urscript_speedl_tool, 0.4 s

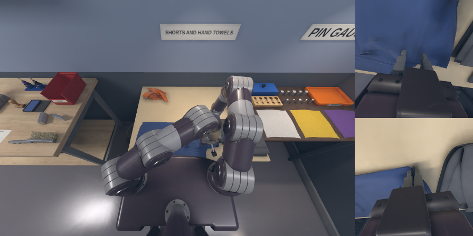R 242 803 432, -1 100 0, 100 1 1, 8. L 188 787 285, -1 99 16, 100 0 1, 40. Base. Head 0 58. Camera 1622, 0 85 53, 100 0 0

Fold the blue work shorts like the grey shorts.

speedl(in_tool([0.000, 0.001, 0.000, 0.04, 0.00, 0.00]), a=5) # right
rq_move(242) # right
speedl(in_tool([0.000, -0.006, -0.004, 0.00, 0.00, 0.00]), a=5) # left
rq_move(147) # left
set_base([0.000, 0.000, 0.000])
set_head([0.00, 0.00])
